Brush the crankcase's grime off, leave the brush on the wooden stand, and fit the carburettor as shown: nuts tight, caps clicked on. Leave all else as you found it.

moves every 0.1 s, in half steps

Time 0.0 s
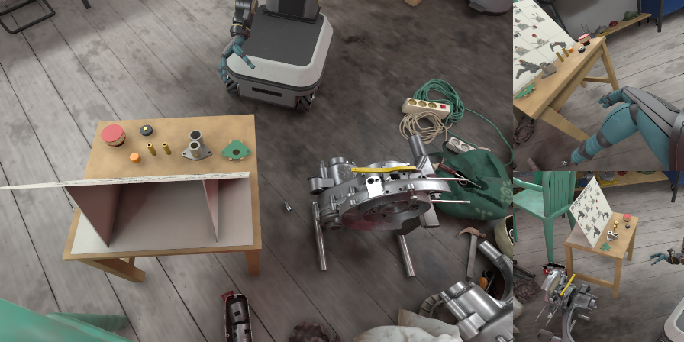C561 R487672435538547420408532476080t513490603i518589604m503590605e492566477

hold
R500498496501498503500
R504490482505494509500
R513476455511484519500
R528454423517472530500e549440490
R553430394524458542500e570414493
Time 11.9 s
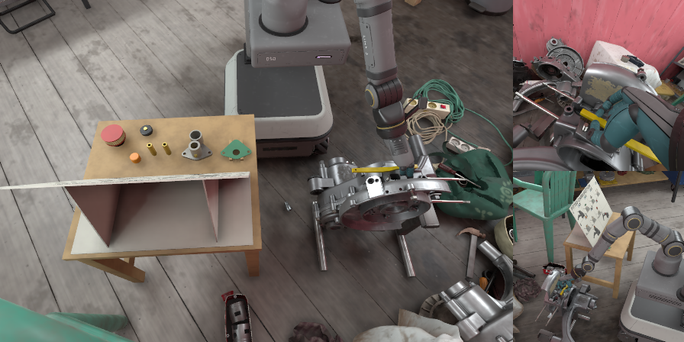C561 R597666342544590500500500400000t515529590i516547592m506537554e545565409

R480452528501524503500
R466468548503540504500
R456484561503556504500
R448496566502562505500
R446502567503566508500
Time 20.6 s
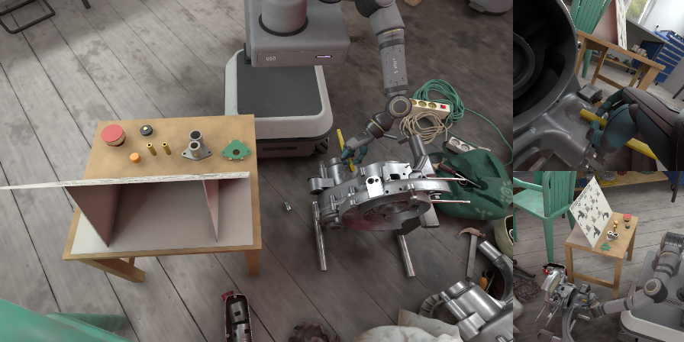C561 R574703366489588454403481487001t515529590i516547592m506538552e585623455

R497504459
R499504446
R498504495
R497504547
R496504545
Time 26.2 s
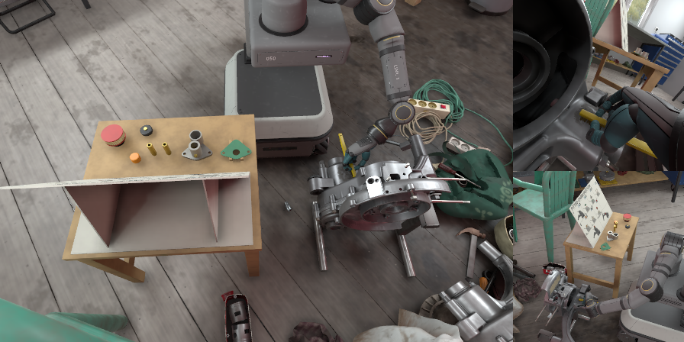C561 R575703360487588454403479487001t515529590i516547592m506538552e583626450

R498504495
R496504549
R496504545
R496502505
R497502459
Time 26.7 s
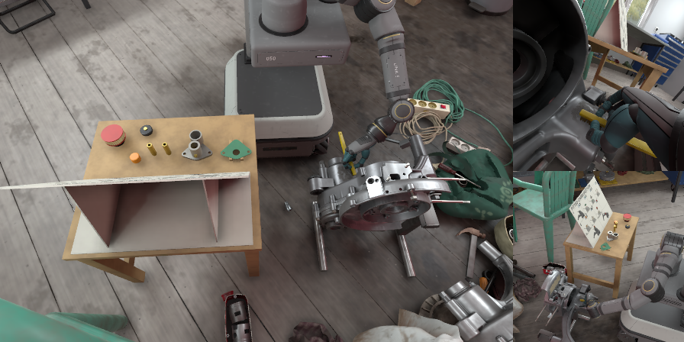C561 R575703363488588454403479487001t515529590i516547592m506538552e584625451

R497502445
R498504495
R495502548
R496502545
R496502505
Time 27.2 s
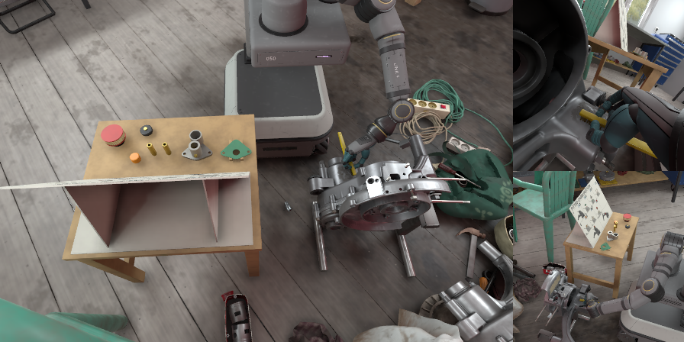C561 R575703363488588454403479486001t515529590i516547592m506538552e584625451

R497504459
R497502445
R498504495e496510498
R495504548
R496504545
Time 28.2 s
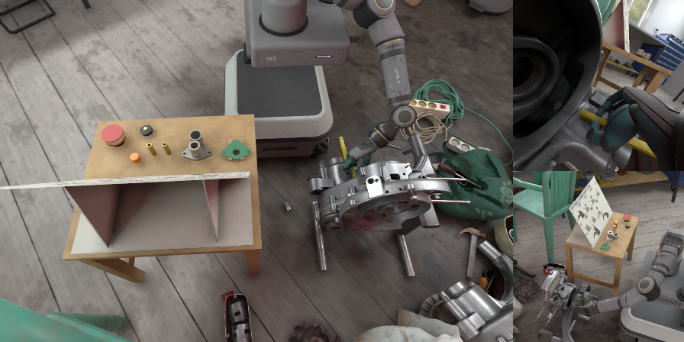C561 R575703359487588454403479487001t515529590i516547592m506538552e583626447

R496504545
R496502505
R497502459
R497502445
R498504495
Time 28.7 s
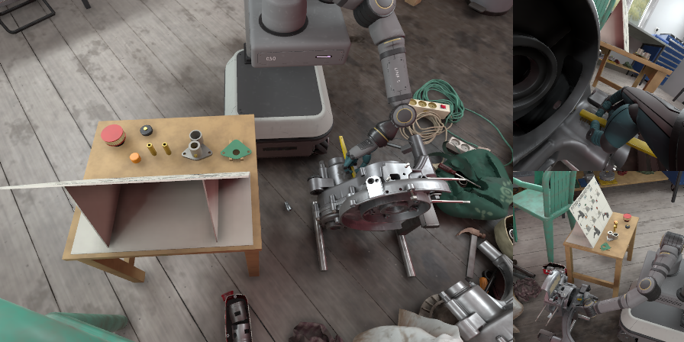C561 R575703359487588454403479487001t515529590i516547592m506538552e583626447

R495502548
R496502545
R496502505
R497504459
R497502445
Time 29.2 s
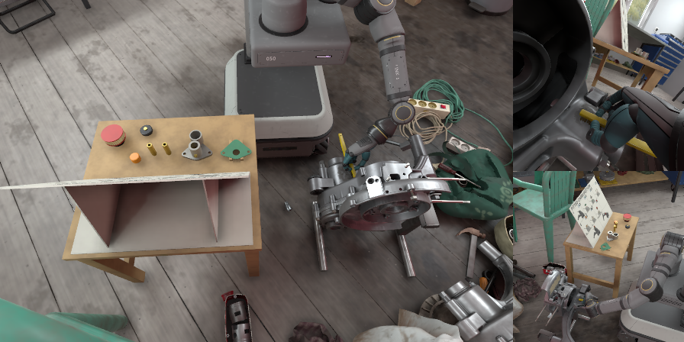C561 R575703360487588454403479487001t515529590i516547592m506538552e583625450

R498504495e496510498
R495504548
R496504545
R496502505
R497502459
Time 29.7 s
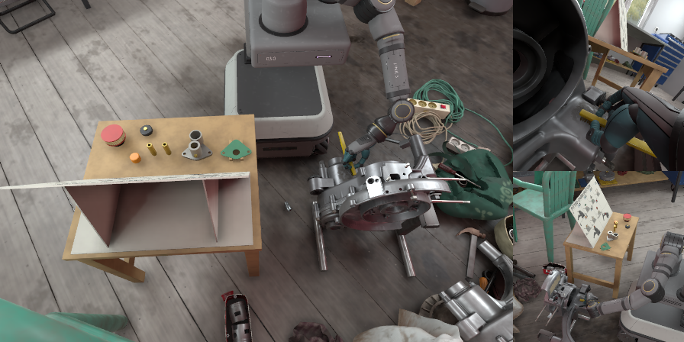C561 R575703362487588454403479487001t515529590i516547592m506538552e584625452

R497502445
R498504495
R496502549
R496504545
R496502505
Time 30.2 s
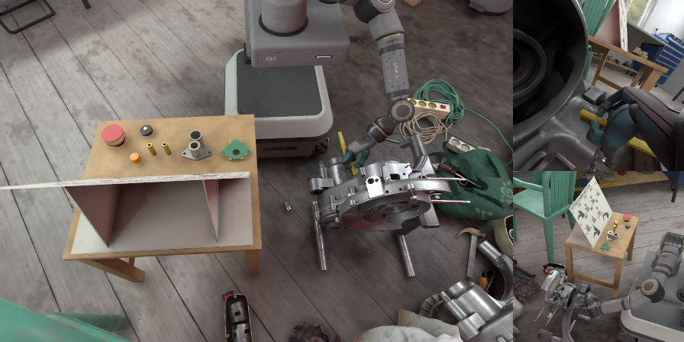C561 R575703363488588454403479487001t515529590i516547592m506538552e584625452

R497502459
R497502445
R498504495
R496502549
R496504545
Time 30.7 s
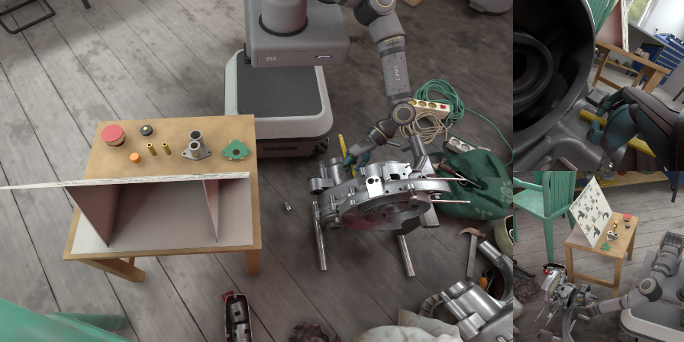C561 R575703362487588454403479487001t515529590i516547592m506538552e583626449

R496502505e498508508
R497502459
R497502445
R498504495
R495502548
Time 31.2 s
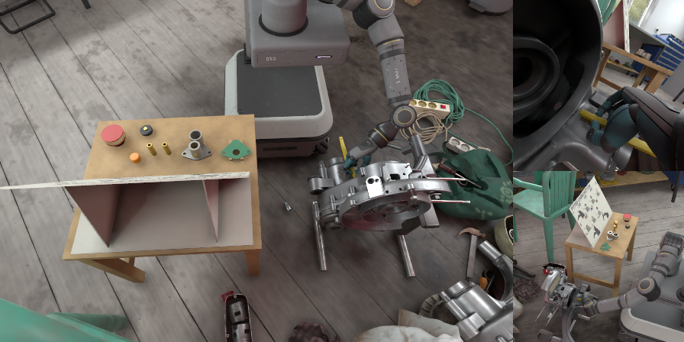C561 R575703359487588454403479487001t515529590i516547592m506538552e583627447

R496504545
R496502505
R497502459
R497502445
R498504495
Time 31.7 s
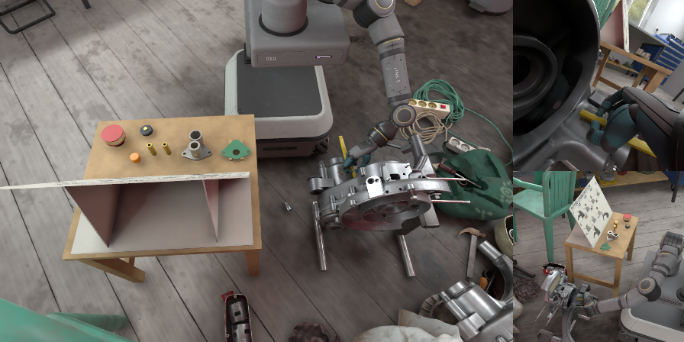C561 R575703359487588454403479487001t515529590i516547592m506538552e583626448

R496504549
R496504545
R496502505
R497502459
R497502445
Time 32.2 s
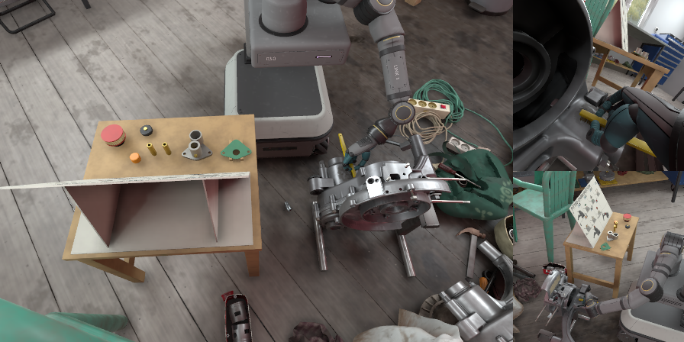C561 R575703361487588454403479487001t515529590i516547592m506538552e583626450

R498504495
R495502548
R496502545
R496502509
R497502483
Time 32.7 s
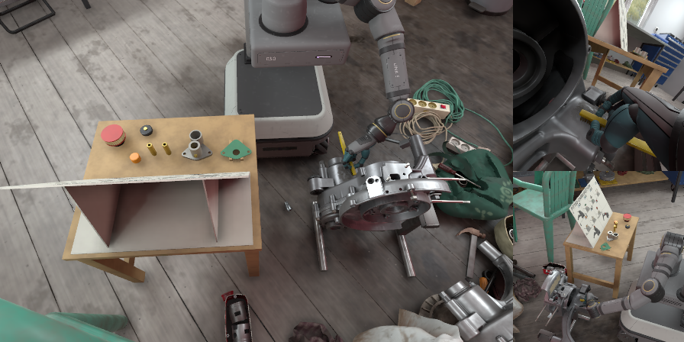C561 R575703362487588454403479487001t515529590i516547592m506538552e584625451

Re493512486
hold
hold
hold
hold
R499504475
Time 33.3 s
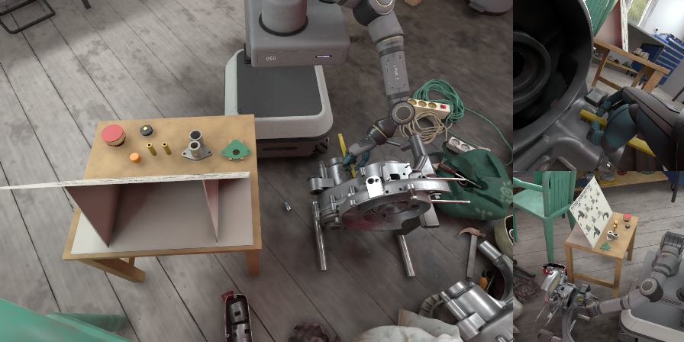C561 R575703361487588454403479487001t515529590i516547592m506538552e583626450

R498504462
R497504501
R496502551
R496502547
R497502505
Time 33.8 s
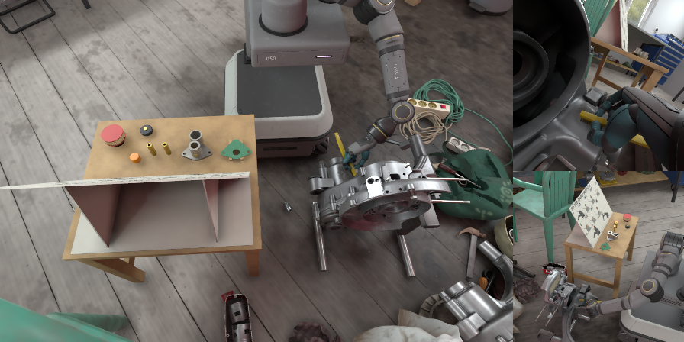C561 R575703363487588454403479487000t514529590i516547592m506538552e583626452

R493502459501500494500
R488500446501500489500
R485500495501500483500
R481500549501500480500
R480500546501500480500
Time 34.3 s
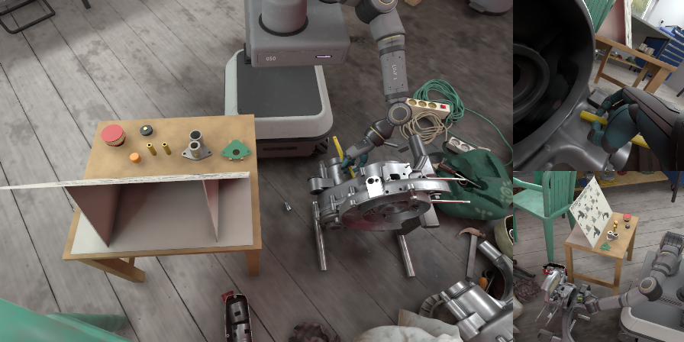C561 R573703360494589455402486487000t513529590i516547592m506538552e584623450

R480502504501500480500
R481502460501500480500
R479504446501502480500
R480504495502500481500
R479506548501500483500e510470540
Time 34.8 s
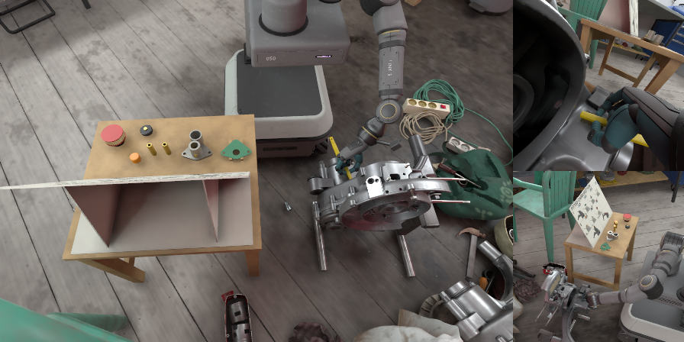C561 R570703358505589455401499487000t513529590i516547592m506538552e586618449

R483506545502500487500e509478533
R487506505501500489500
R492506461
R494506446
R498506495
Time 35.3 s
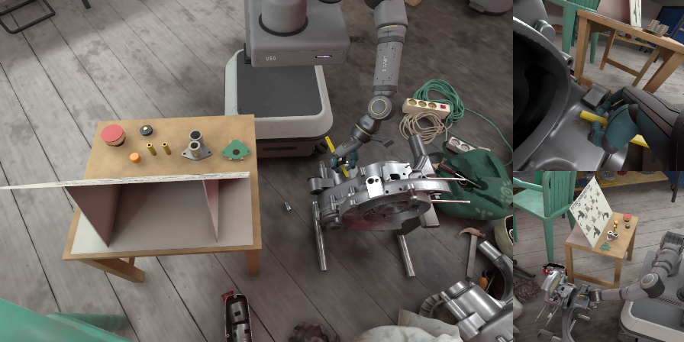C561 R568703359512589455401506487000t513529590i516547592m506538552e586615449

R497504547
R496504545
R497504505
R499504460
R502504445
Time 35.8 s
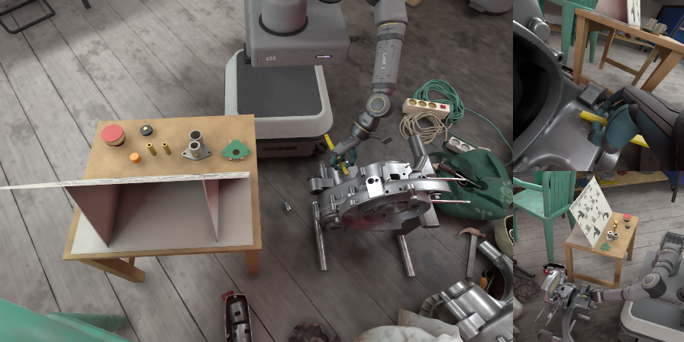C561 R568703361512589455401506487000t513529590i516547592m506538552e587614450

R501504494
R499504548
R499504544t505523484
R500504504
R499506460
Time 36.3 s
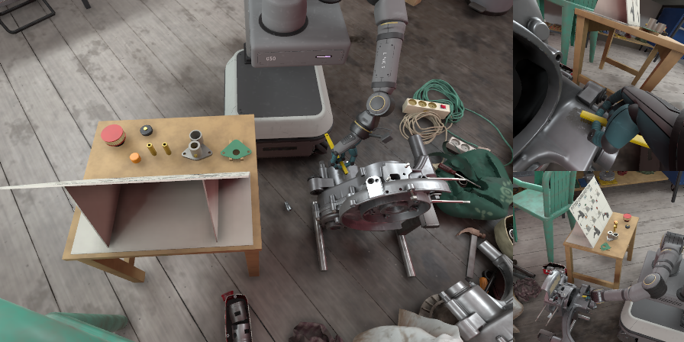C561 R568703363512589455401506487000t513529590i516547592m506538552e587613452

R499504446
R498504495
R499504548
R499504544
R500504504
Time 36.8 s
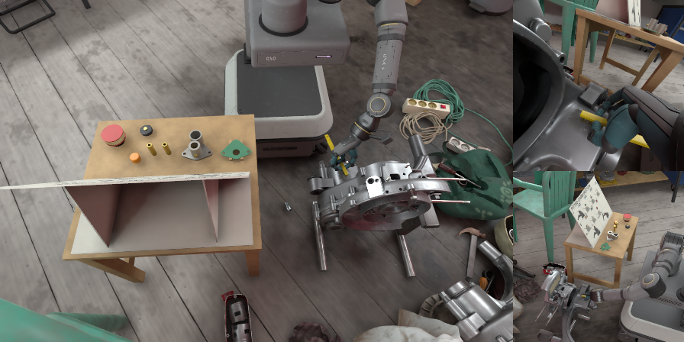C561 R568703363512589455401506486000t513529590i516547592m506538552e587613452

R499506460
R499504446
R500504496t506523485
R499504548
R499504544e504502542
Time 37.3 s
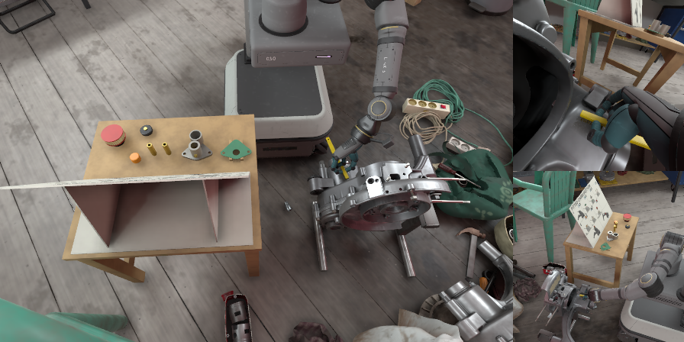C561 R568703360512589455401506487000t513529590i516547592m506538552e587614450

R500504504e499510506
R500504458
R500504445
R500504496
R498504550
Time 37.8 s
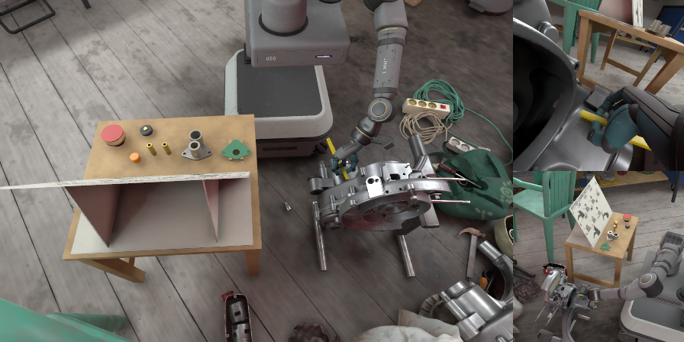C561 R568703358512589455401506487001t514529590i516547592m506538552e586615448

R498504546
R498504504
R500504458
R500504445
R500504496
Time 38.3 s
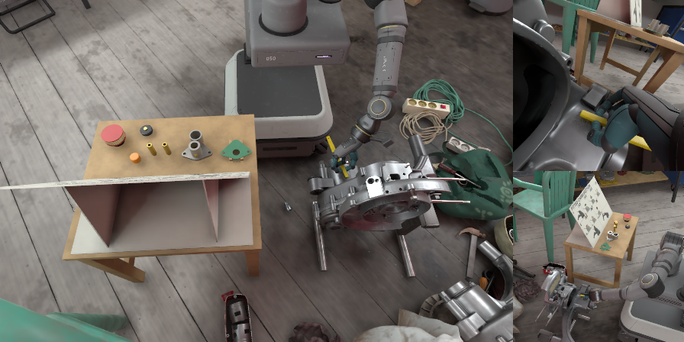C561 R568703358512589455401506487001t514529590i516547592m506538552e586615449

R498504550
R498504546
R500504504
R500504458
R500504445
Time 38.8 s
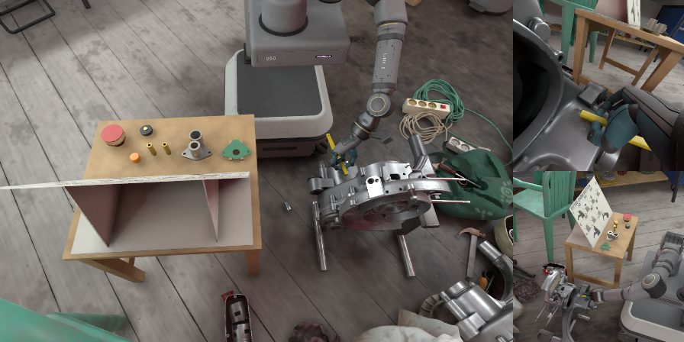C561 R568703362512589455401506487001t514529590i516547592m506538552e587614450

R498504495
R498504550
R498504546
R500504504
R500504458
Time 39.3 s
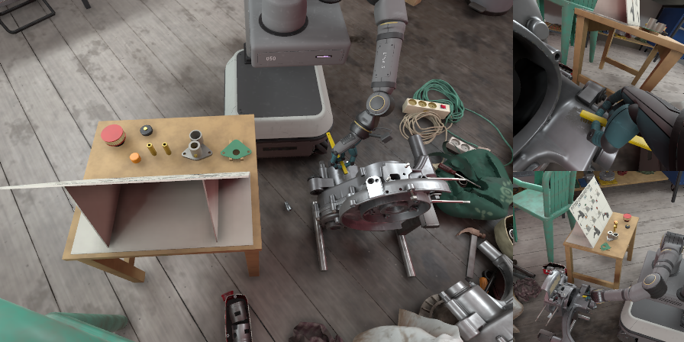C561 R568703363512589455401506487001t514529590i516547592m506538552e587613452

R500504445
R499504493
R499504548
R498504546
R500504504
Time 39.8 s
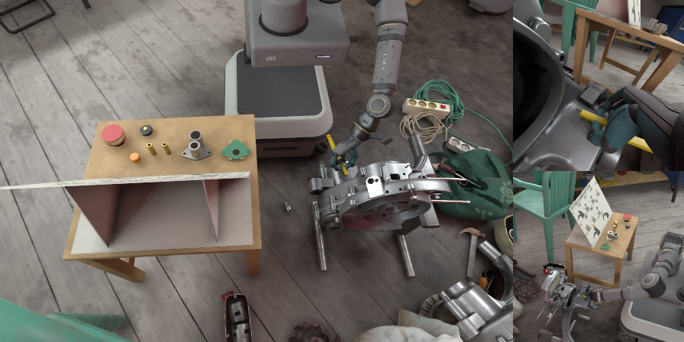C561 R568703363512589455401507487001t514529590i516547592m506538552e587613452

R500502458
R500502445
R500504496e498514499
R499504548
R498504546
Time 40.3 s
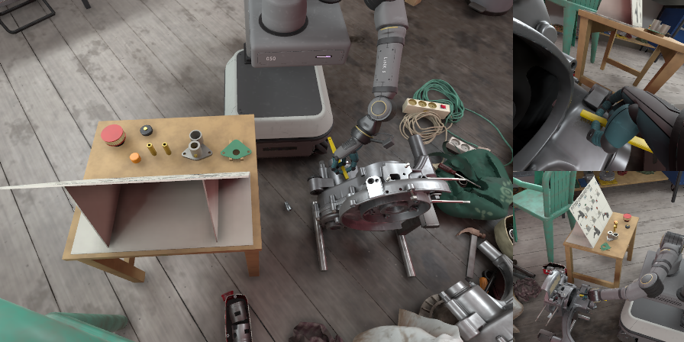C561 R568703360512589455401506487001t514529590i516547592m506538552e586614450

R498504504
R500504458
R502504445t506523485
R500504496
R496504549
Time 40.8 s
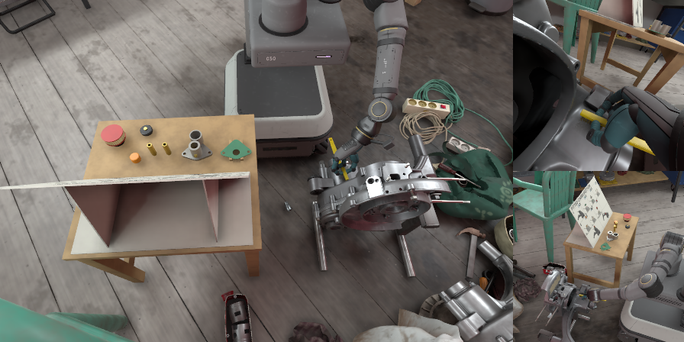C561 R568703358512589455401506487001t514529590i516547592m506538552e586615448

R498504546
R498504508
R500504482
hold
hold
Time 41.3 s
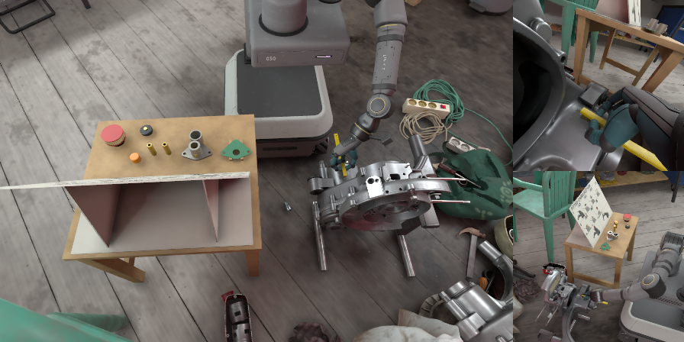C561 R568703361512589455401506487001t517529590i516546591m506538552e587614451

hold
hold
R501502474
R500502462
R499502502
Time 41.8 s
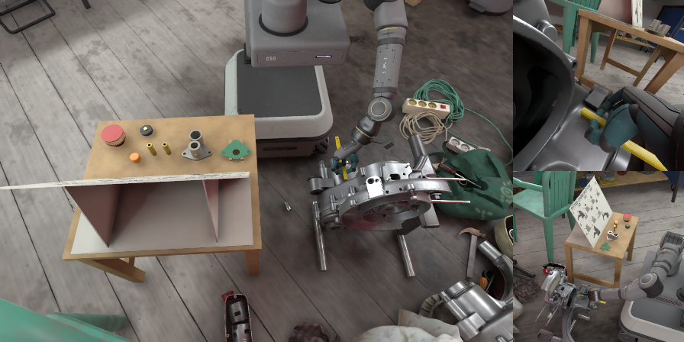C561 R568703358512589455401506487001t517529590i516546591m506538552e586615448

R497502552
R498502546
R500502504
R500502458
R502502445
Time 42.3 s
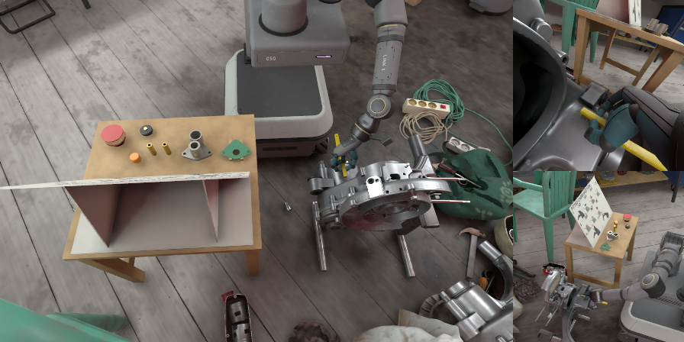C561 R568703360512589455401506487001t517529590i516546591m506538552e587614451

R500502496
R498502550
R498502546
R498502504
R500502458
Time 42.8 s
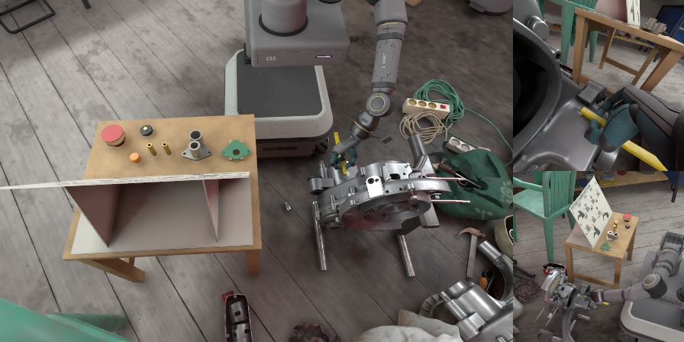C561 R568703362512589455401506487001t517529590i516546591m506538552e587614452

R500502445
R500502496
R498502546t501524483i505479482
R496502545
R498502504
